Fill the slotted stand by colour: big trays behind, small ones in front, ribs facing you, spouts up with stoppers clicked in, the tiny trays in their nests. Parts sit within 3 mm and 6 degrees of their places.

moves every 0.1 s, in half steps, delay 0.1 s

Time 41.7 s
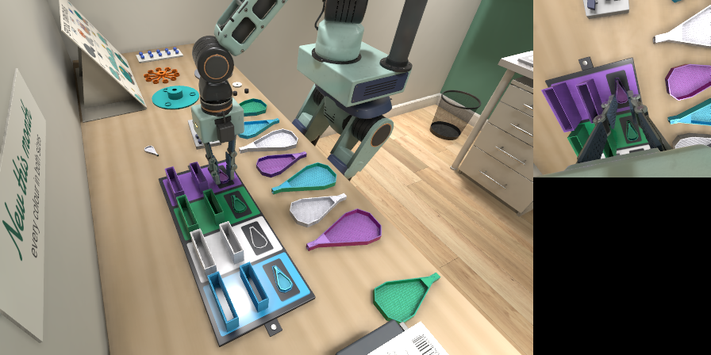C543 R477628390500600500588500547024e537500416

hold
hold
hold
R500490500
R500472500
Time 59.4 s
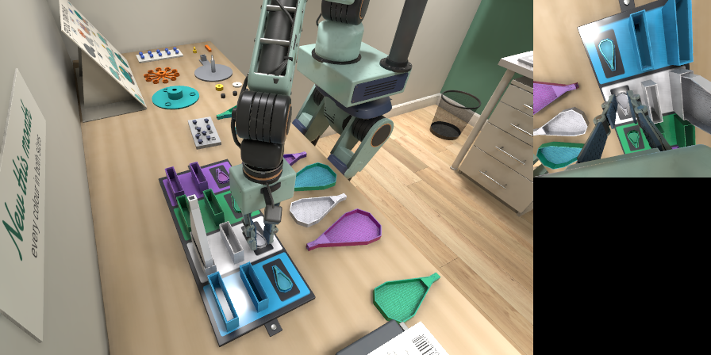C543 R501628343500600501411501455024e517512416

R500504500
hold
hold
R500504500500500500510
R500504500500500500509
hold
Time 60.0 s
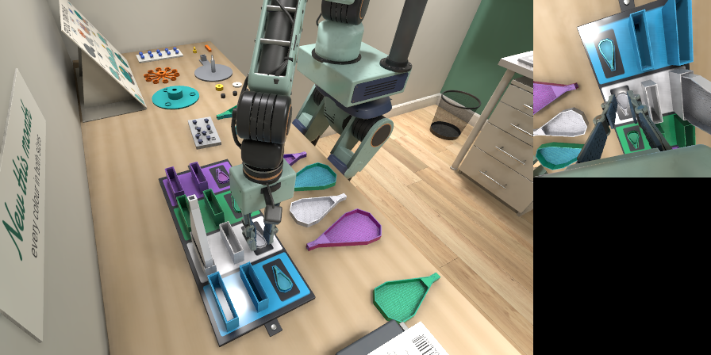C543 R501628343500600501411500455028e518512416

hold
hold
hold
R502492501
R502472501
R510454507498492504500
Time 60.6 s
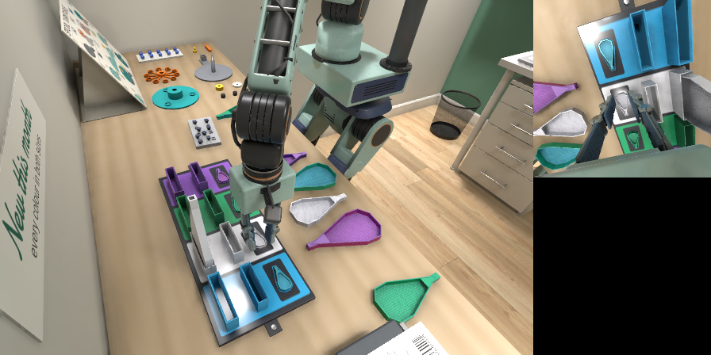C543 R501628343500600501411500455033e518512416

R529448519495480507500
R552458535495462513500
R572472550496446520500
R581486554496436524500
R581492554499430528500
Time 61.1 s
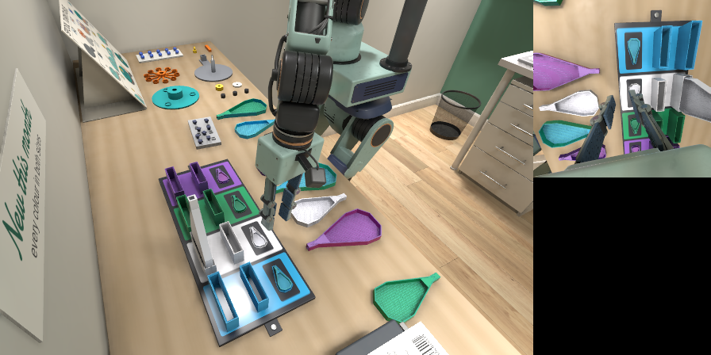C543 R511617351490599496427490433033e526496424

R579494555502428531500
R576494552506428533500
R578494553511430535500
R577494554512432538500
R579494555514436539500
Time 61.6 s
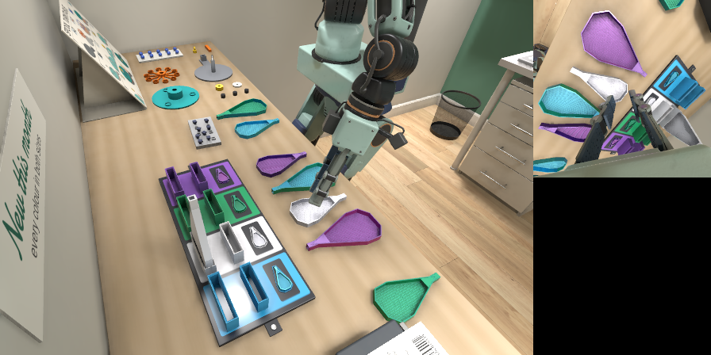C543 R533615365468593483491479403033e548482433

R582494557517440538500
R577500550516450533500
R557510539513466525500
R533520525509480515500
R511524509
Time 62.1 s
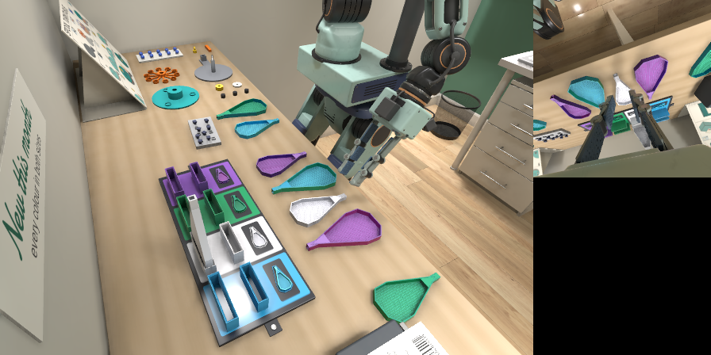C543 R553615380450582473544497410033e566480436

R498520499
hold
hold
R499500502500500500500
hold
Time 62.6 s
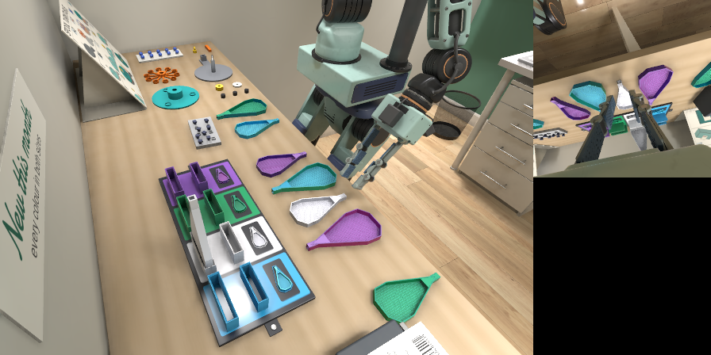C543 R554618381449582473547500412033e568483433

R500500500
R497510497500500500495
R493528495
R489540495
R489540495e512524472
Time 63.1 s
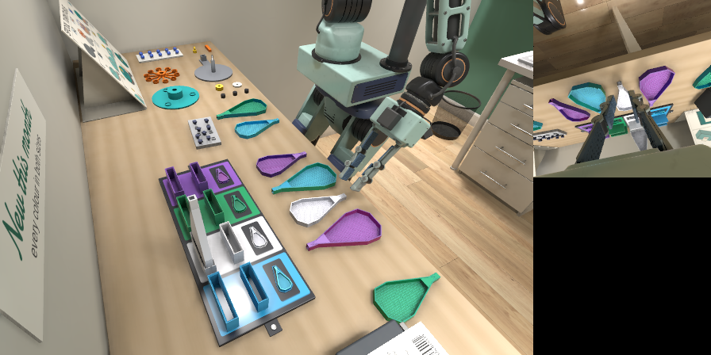C543 R554621380449582473547500412028e568485431

R492532494e512520477
R493526495e507516483
R496518498e503512488
R498510499e501506494
R498504499e502502496
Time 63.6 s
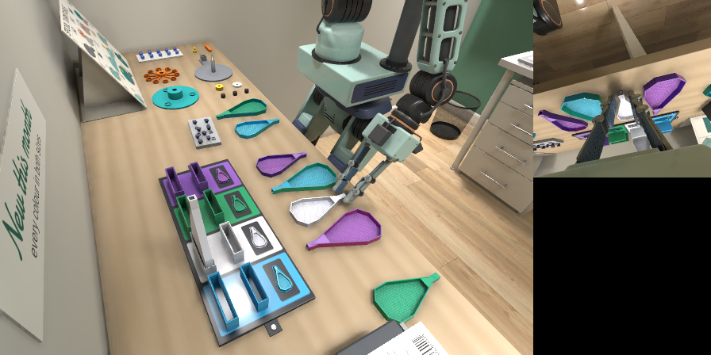C543 R551630379449582473547500412028e571490425

hold
hold
hold
R500502500500500500472
hold
hold
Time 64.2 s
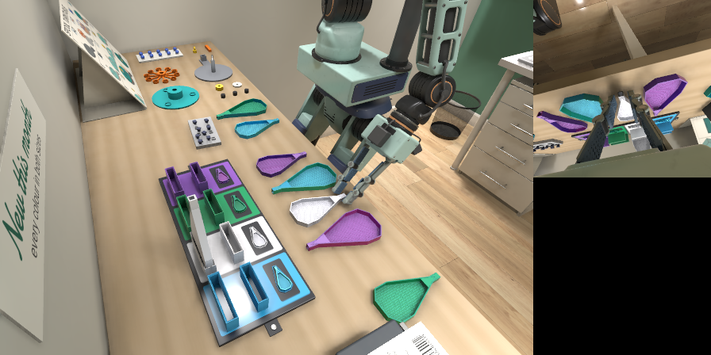C543 R551630379449582473547500412026e571490424

hold
hold
hold
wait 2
R500480500
R496458498
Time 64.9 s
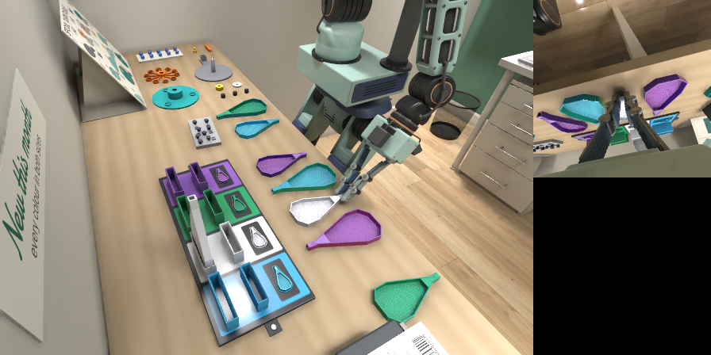C543 R551630379449582473547500412011e571491424

R477444488
R453440472
R433440458498506499500
R422442454491514496500
R427450458473538493500
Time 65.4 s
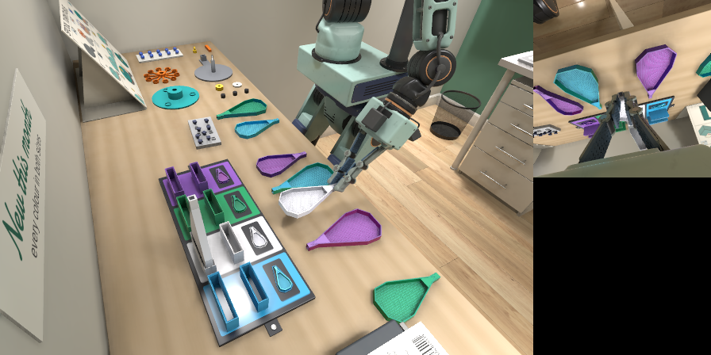C543 R542616373449582473546499411011e562482433

R435456464455562488500
R445462466445572485500
R450466470443574485500
R455470472442574484500
R459472474439572480500
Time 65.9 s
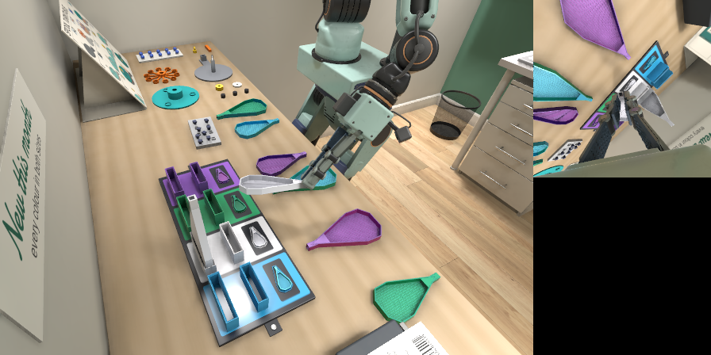C543 R525604363444578470492459409011e558479436

R460474476439570480500
R460472476437572480500
R460474476437570480500
R460474476434566481500
R458474476431566479500e513504495
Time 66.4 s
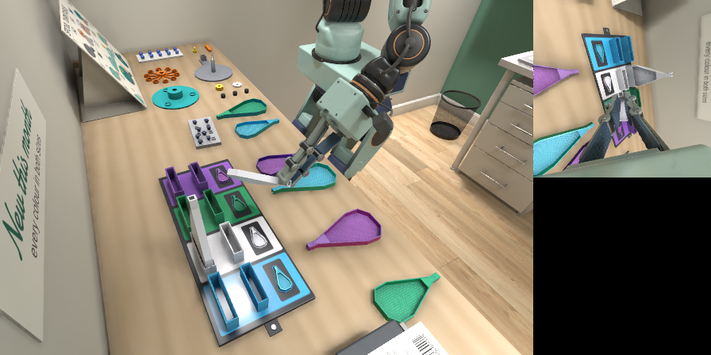C543 R514597356438571468436430470011e559480436

R458472476431566477500e513506495
R459472474431564477500e507506494
R456472475430562477500e504506491
R451468473428560476500
R450468470430556477500
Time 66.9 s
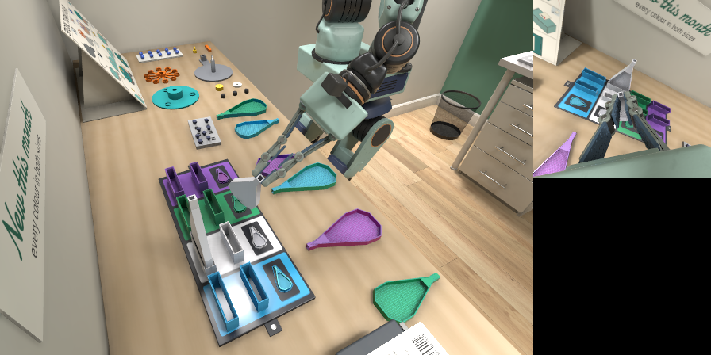C543 R502589349431563464430454555011e562481434

R452476471441546481500
R460486476456534486500
R478504486475518492500
R494516498
R500514500
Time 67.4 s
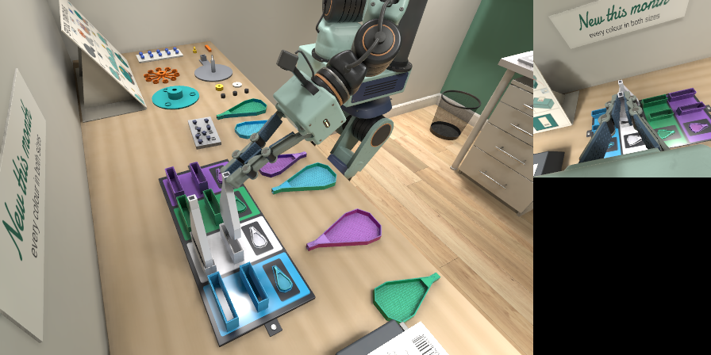C543 R491585343428558463454500589011e561484430

hold
hold
hold
hold
R499504502
R499510502
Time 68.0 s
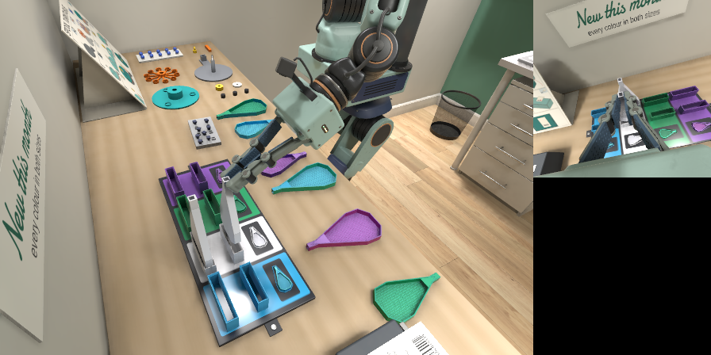C543 R491587343427558462454500589011e561485429

R500514500
R502516501
R500518500
R500522500
R500524500
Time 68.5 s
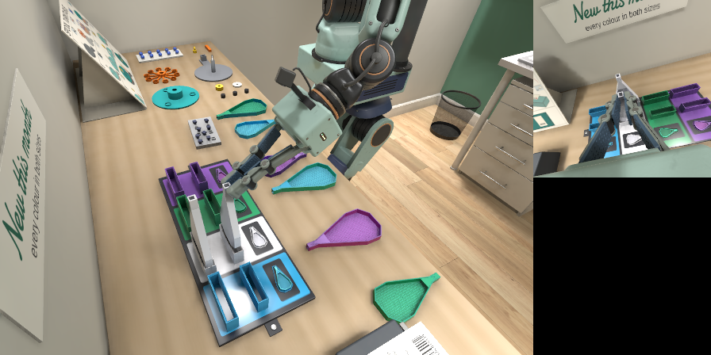C543 R491591343427557462454500589011e562487427

R500526500
R500524500
R500522500
R500516500
R500510500
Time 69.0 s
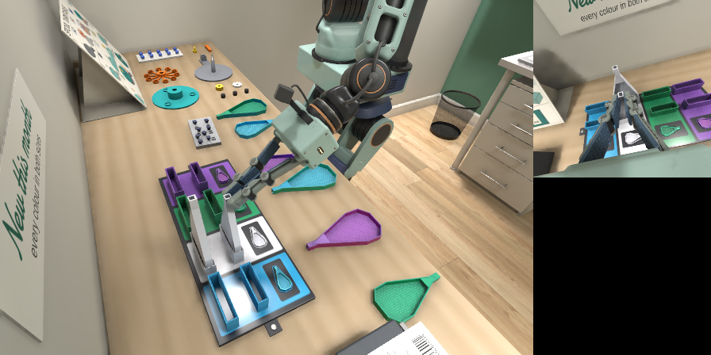C543 R491597343427557462454500589011e563490423

hold
hold
R500500500500500500517
hold
hold
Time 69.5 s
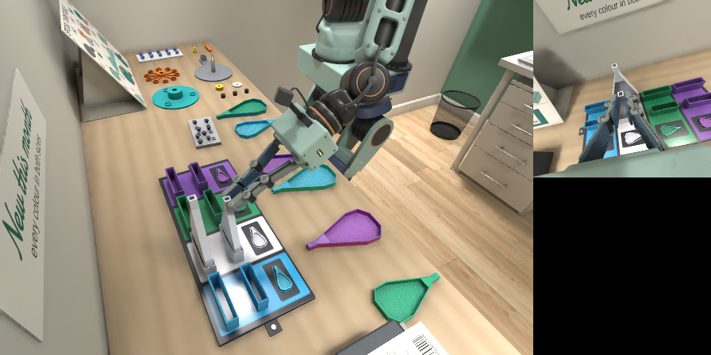C543 R491598343427557462454500589018e563491422

hold
hold
hold
R502498501
R509482504
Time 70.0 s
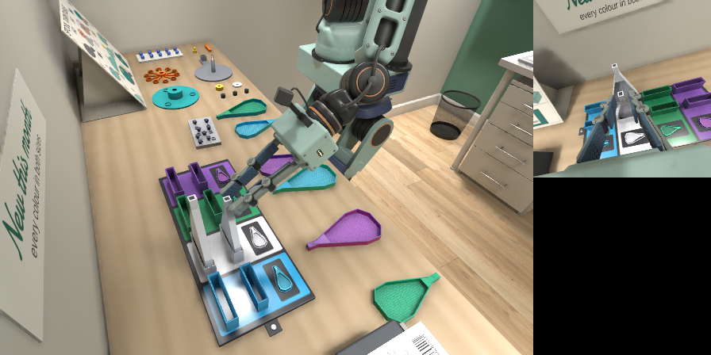C543 R491598343427557462454500589028e563491422

R517466512501500498500
R517456531503502493500
R509460551507502488500
R491484579513500479500
R476510603519500471500
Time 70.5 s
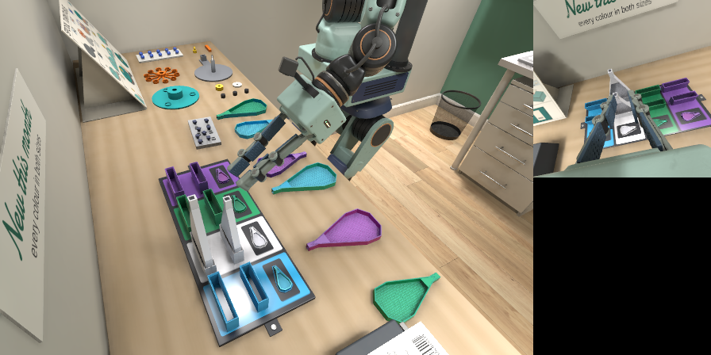C543 R494589351431564465454500589028e561482432

R466524611522500464500
R465526607524500460500
R467526603525500461500
R470524596525500461500
R469526598525500456500
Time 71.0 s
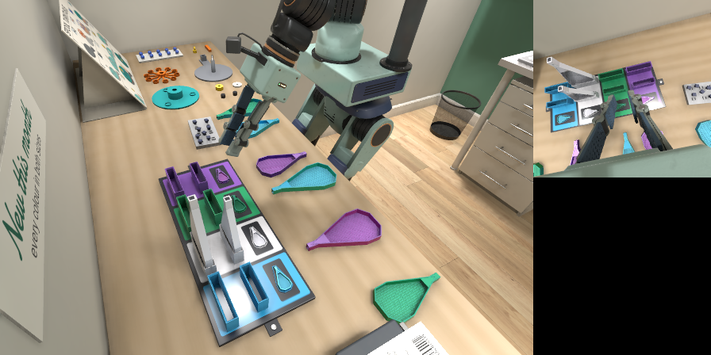C543 R485595380456588481453496588028e544473449

R469526600526500454500
R469526600527500451500
R471526599527500451500
R471526599525498452500
R470524600525498452500
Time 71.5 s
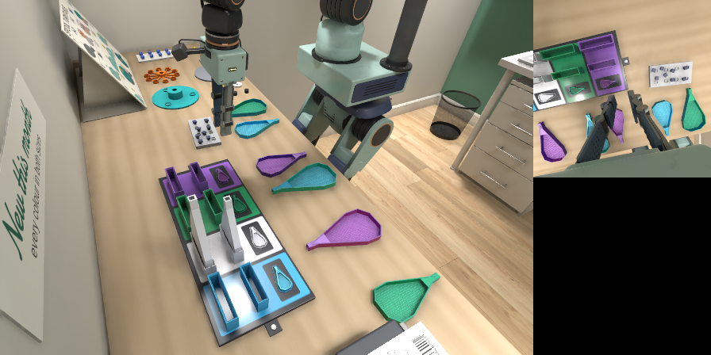C543 R475602409502600506450495586028e518477457

R468524601525500452500
R468526601524500454500
R466526605522500457500
R468526606522500459500
R467526608521498461500
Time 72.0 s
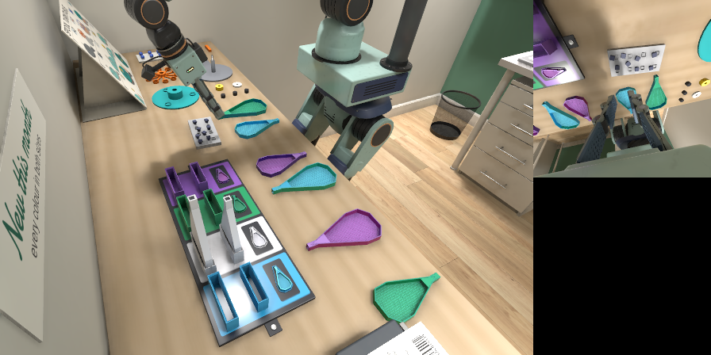C543 R467608434539589525448498586028e499490457

R468526606519498465500
R474528593515500474500
R483530571512500483500
R495528542507498490500
R504526517
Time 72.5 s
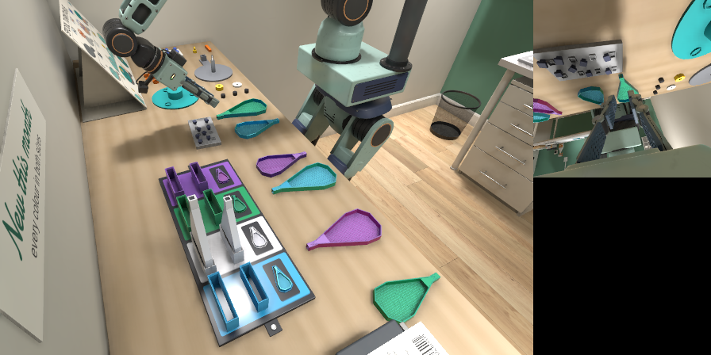C543 R460616459560571536448500585028e481509460

R507516505
hold
hold
hold
hold
R506518502
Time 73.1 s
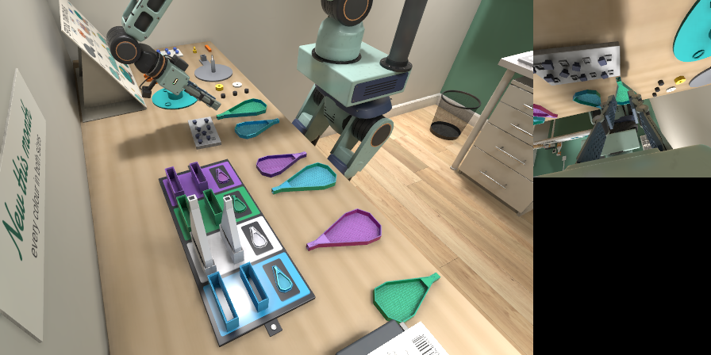C543 R461619460560570537447500585028e480512460

R512538507499502502500
R513544510
R512536507
R510528507
R508522506
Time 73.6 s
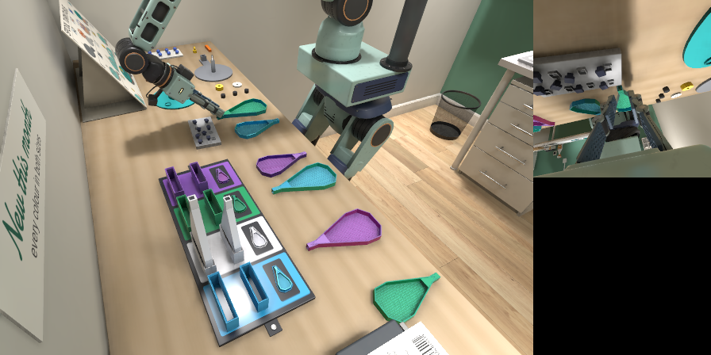C543 R463627461560571537448500585028e478515460

R505514504
R502508501
hold
hold
R500502500500500500472
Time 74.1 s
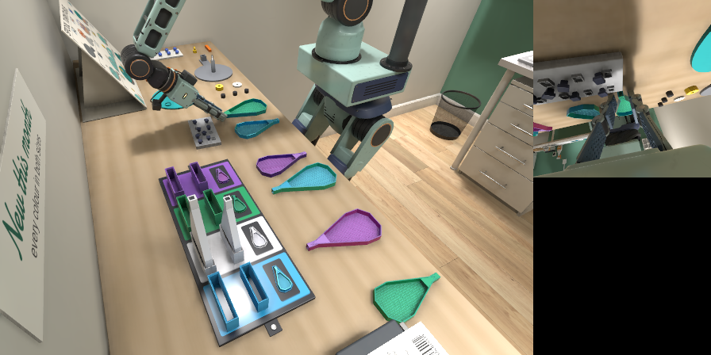C543 R465630462560571537448500585028e477516460

hold
hold
hold
hold
hold
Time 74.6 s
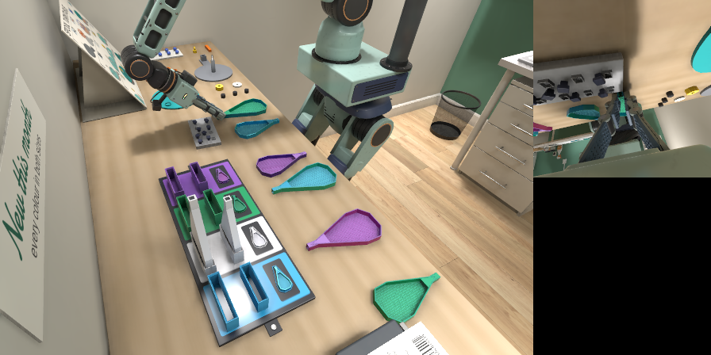C543 R465631462560571537448500585011e477516460

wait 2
R500480500
R501456498499500502500
R499430491495500507500
R500414485492500514500
R500400478489500521500
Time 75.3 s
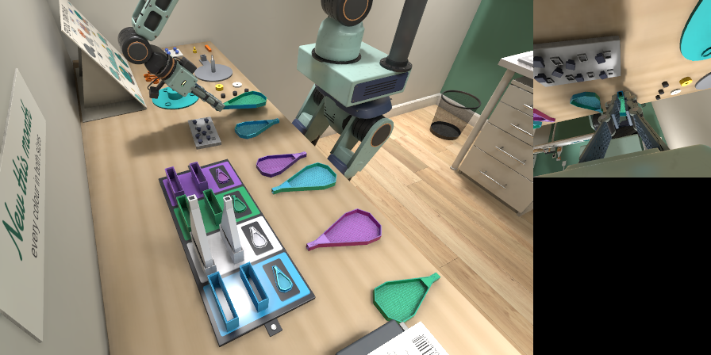C543 R465620461557574535448500585011e481509461

R501392468486500527500
R500396454485500531500
R499408441483502534500
R500424424483502536500
R502440409480502537500
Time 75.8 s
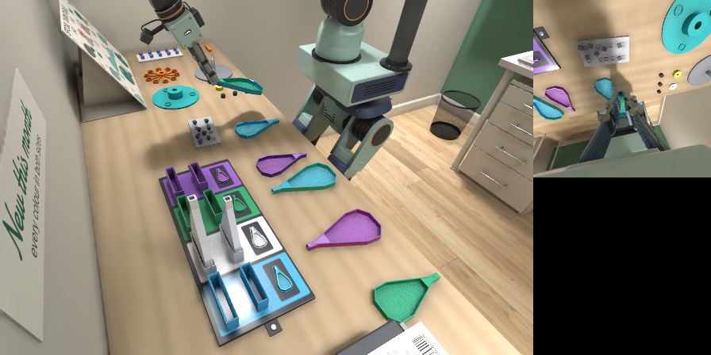C543 R465592449532592522449497586011e505482467

R499454400479500539500
R498462397479500539500
R500470393476502540500
R499474391476502542500
R499478391476502542500
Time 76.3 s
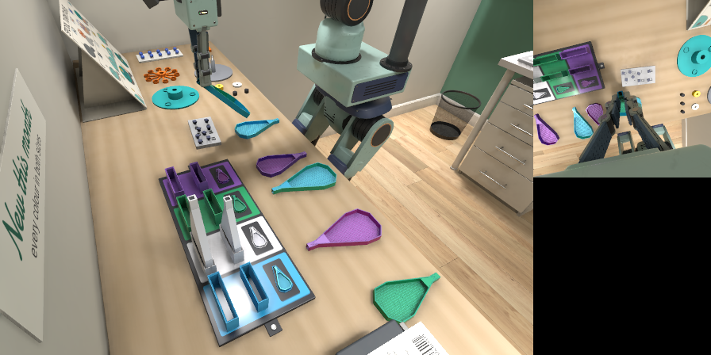C543 R465581421496600502451496587011e526471469

R499482391476500540500
R499486391477500538500
R499484389477500538500
R500484387477500538500
R501486385478500536500
